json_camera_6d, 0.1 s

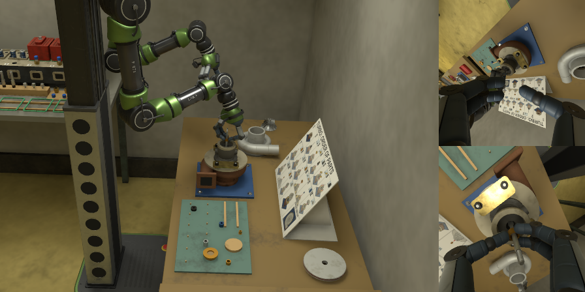R 30 -22 1916, -16 81 57, -85 -40 34, 6, tips 0 -12 129, 12 12 130, -12 11 130. L -26 -230 1989, 9 99 -6, 59 0 81, 21, tips 0 19 129, 12 -18 131, -12 -19 130. Base. Camera 1184, 4 -85 -53
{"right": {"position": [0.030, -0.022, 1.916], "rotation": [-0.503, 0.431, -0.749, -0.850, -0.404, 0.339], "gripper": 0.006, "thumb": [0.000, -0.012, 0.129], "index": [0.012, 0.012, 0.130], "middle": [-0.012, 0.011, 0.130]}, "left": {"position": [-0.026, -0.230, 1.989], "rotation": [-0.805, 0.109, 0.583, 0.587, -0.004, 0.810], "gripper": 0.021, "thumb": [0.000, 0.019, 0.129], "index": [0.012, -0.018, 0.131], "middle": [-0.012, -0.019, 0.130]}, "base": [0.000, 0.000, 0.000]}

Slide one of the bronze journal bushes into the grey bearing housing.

{"right": {"position": [0.029, -0.007, 1.925], "rotation": [-0.503, 0.432, -0.748, -0.850, -0.402, 0.339], "gripper": 0.000, "thumb": [0.000, -0.009, 0.127], "index": [0.012, 0.009, 0.128], "middle": [-0.012, 0.009, 0.129]}, "left": {"position": [-0.026, -0.230, 1.989], "rotation": [-0.804, 0.111, 0.584, 0.587, -0.004, 0.810], "gripper": 0.021, "thumb": [0.000, 0.019, 0.129], "index": [0.012, -0.019, 0.131], "middle": [-0.012, -0.018, 0.130]}, "base": [0.000, 0.000, 0.000]}
